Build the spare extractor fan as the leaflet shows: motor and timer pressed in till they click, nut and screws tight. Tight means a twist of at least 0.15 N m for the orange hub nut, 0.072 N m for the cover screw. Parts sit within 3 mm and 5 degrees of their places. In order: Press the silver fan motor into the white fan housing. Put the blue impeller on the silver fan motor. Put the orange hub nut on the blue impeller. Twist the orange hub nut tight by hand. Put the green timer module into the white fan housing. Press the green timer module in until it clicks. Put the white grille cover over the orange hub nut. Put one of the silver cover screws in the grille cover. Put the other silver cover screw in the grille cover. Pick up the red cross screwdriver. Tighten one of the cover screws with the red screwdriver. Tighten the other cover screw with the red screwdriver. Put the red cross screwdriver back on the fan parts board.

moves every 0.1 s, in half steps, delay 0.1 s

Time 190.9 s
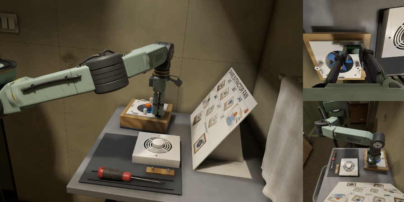C523 R518605484501600500480500402031e478545403

R500500500
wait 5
R500498500
R500496500
hold
hold
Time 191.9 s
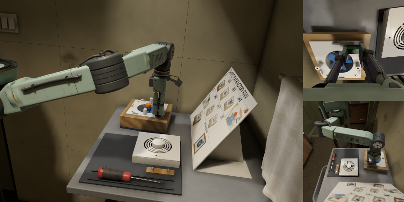C523 R518605484500600500480500402031e478545403

hold
hold
hold
R500500500
hold
hold
hold
R500500500500500500510
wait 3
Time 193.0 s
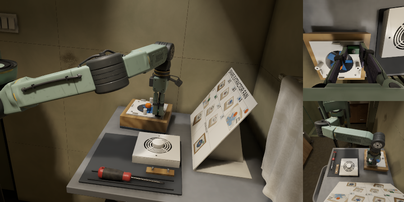C523 R518605484500600500480500402039e478545403

hold
hold
R500472500
R500446494501498498517
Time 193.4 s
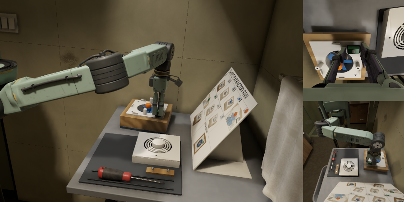C523 R518603484500600500480500402041e478544403

R495440467506486487500e486492446
R491458431512474472500e475506385
R485482398518462459500
R481498378519454449500
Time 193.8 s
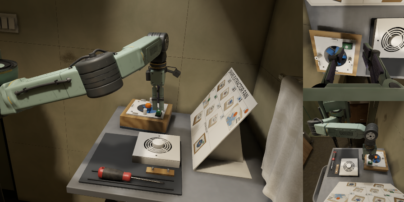C523 R516594472518598509497510401058e472543383

R476506371514450444500
R477506369511450441500
R478506379506456441500
R478506386503464445500
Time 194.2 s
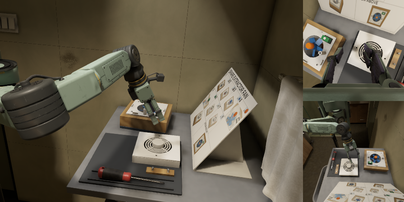C523 R512595445550582528536510407058e446553345

R482502416499474458500
R489502445497484472500
R496502476498492487500
hold
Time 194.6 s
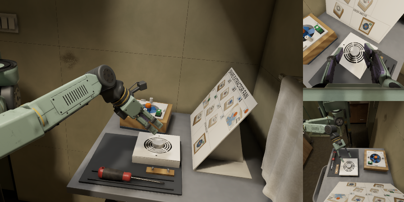C523 R509596433563569536550499413058e426564332

R501502498
R500502500
hold
hold
hold
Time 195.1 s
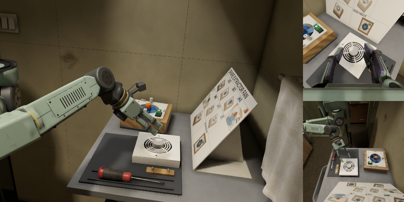C523 R509596432563569536550499413058e426564332

R509510505496500507500
R518522509491500516500
R532538518485500529500
R538548521481500536500
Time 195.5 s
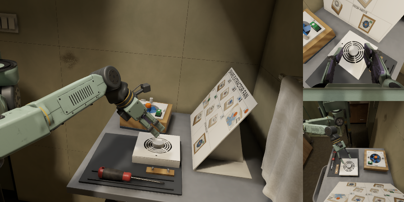C523 R512600434555577532550500413058e435560336

R529552516484500529500
R516550509489500516500
R506542502
R500532500500502500471
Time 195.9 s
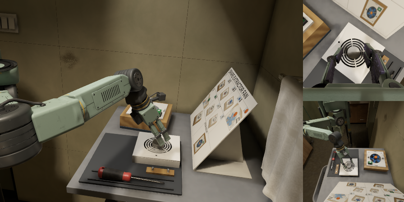C523 R517609437543587525550500413058e444558343

R500518500
R500506500500500500500
hold
hold
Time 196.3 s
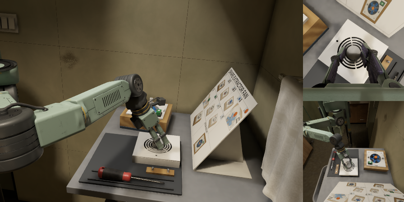C523 R517613437543587525550500413041e445559343

hold
hold
hold
hold
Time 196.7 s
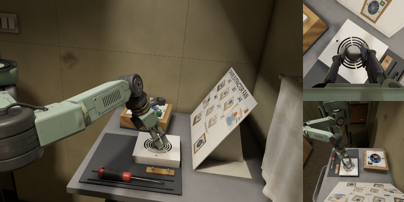C523 R517613437543587525550500413039e445559343

hold
R500484500
R500464500
R500432500
R499410504
R497404518
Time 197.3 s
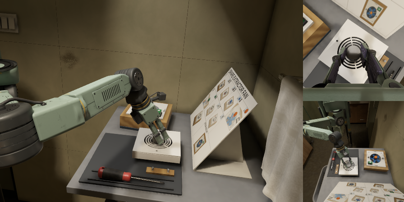C523 R517603437543587525550500413039e444554344

R493420540500502500500
R489446570500504500500
R483468595500504500500
R480488613500504500500e567476577
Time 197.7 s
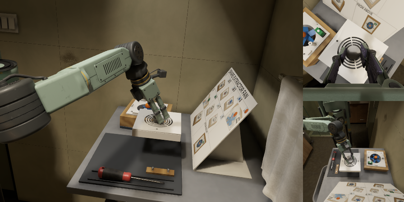C523 R515589444543587524548500412039e448546349

R481496619501506498500e579500587
R480500623501506498500e578500599
R478498627500506500500e578510607
R477500624500506500500e567506617
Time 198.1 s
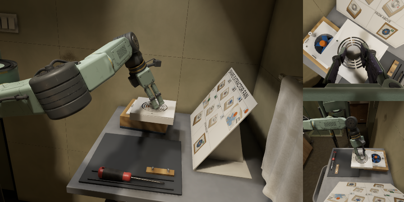C523 R511588472545587522544500410039e467544373

R477502624e552498617
R480510607501504498500
R485520581
R491530545502502499500
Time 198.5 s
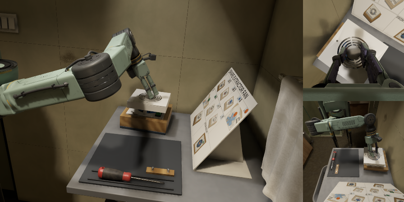C523 R507588493545587520541499409039e475543391

R497534518
R500522500
hold
R501500498
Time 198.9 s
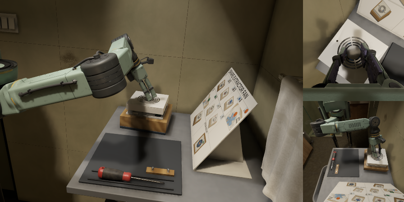C523 R506594499546586520541500409039e477545396

hold
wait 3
R500502500
R501504498
R499506498
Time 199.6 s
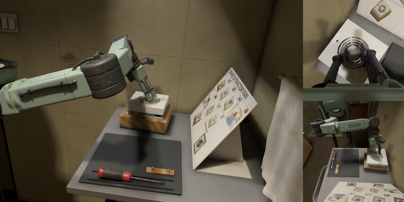C523 R506595499546586520541500409039e477545396

R499508498
R500510500
R500510500
R500510500
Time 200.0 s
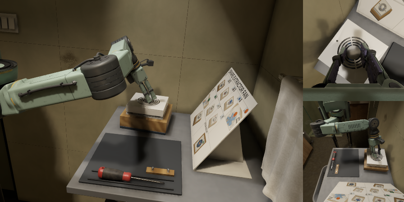C523 R506596499546586520541500409039e477545396

R500510500
R500508500
R500504500
hold
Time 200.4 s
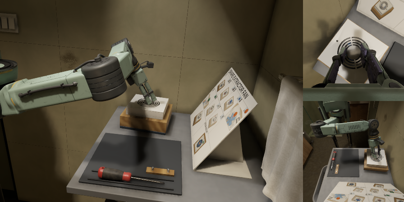C523 R506598499546586521541500409039e477546396

hold
R500500500
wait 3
R500500500500500500512
hold
hold
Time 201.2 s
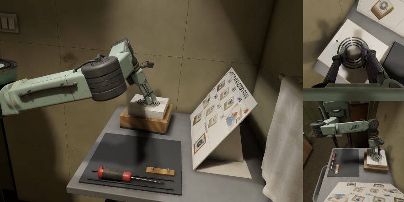C523 R506598499546586521541500409043e477546396

hold
hold
hold
R499476496
R500454485500500500468
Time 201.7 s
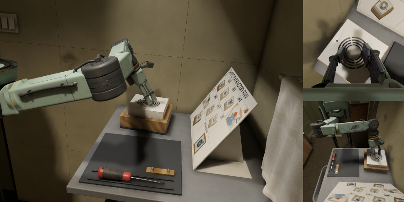C523 R506598499546586521541500409052e477546396

R500458448501500496500
R498482410502500492500
R498500383504498493500
R498506377504498493500
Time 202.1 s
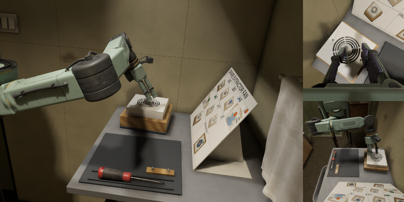C523 R506591489548585521541500409040e473544385

R499510371505498491500
R499510373505498491500
R499508371505498491500
R497508370502498492500
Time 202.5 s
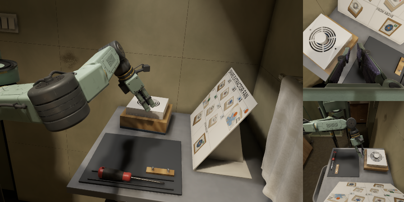C523 R505593463553581525542501409020e459550358

R499508373503498490500
R498510375503498490500
R499510371505500491500
R498508377504500493500
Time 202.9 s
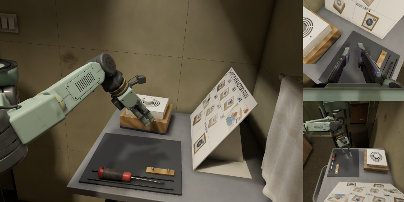C523 R505594436558576528544500410020e435562336

R498508377504498493500
R498506389502498492500
R500506419502500494500
R501504446501500496500
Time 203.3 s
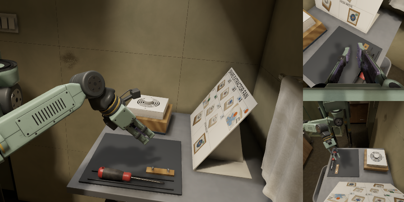C523 R504596412562572531545500411020e409575327

R498502477
R500502492
R500500500
hold
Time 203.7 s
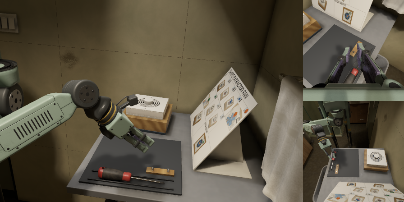C523 R504596404564570532545500411020e402579326

hold
hold
hold
R507516504491500518500
R515530506481500536500
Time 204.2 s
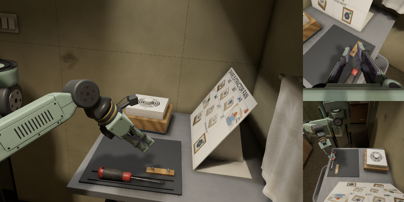C523 R504597404561574530545500411020e404577326

R520542510473500553500
R522548510470500562500
R521548512467500564500
R520548512468500560500
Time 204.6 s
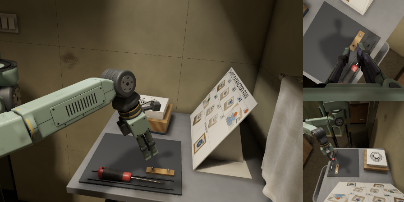C523 R508605406530594516545501411020e423562331

R516548509474500547500
R511550505483500531500
R506548502492500514500
R500540500496500505500
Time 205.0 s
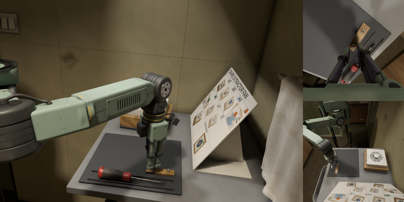C523 R511617408500600500545500411020e446556345

R500524500
R500508500501500498480
hold
hold
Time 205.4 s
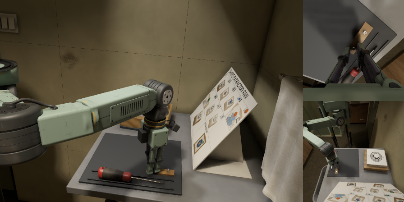C523 R511620408500600500545500411016e447557344

hold
hold
hold
hold
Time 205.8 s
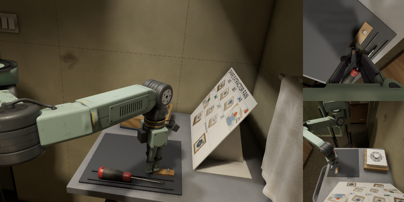C523 R511620408500600500545500411008e447557344

hold
R500484500
R500464500
R500430500
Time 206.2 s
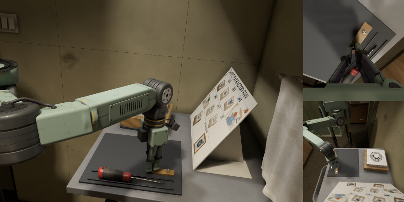C523 R511616408500600500545500411008e446556345

R501406502
R501398513499502502500
R498408529
R498432558498504499500
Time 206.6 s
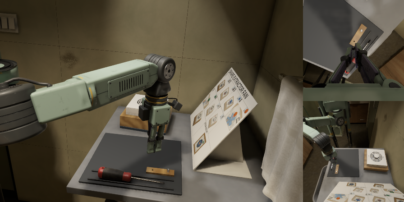C523 R511600409500600500544500410008e446549347

R499454585498506499500
R497482605500506500500
R497494622502506501500
R494502629500508500500e562492576
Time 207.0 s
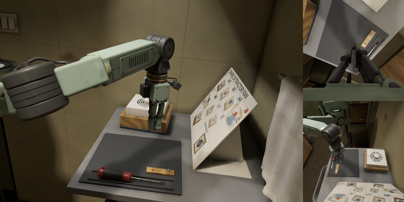C523 R511591428500600500541500409008e453541356

R496500630500508500500
R496500630502508499500
R496500632502508499500
R496500632501508498500e555520599
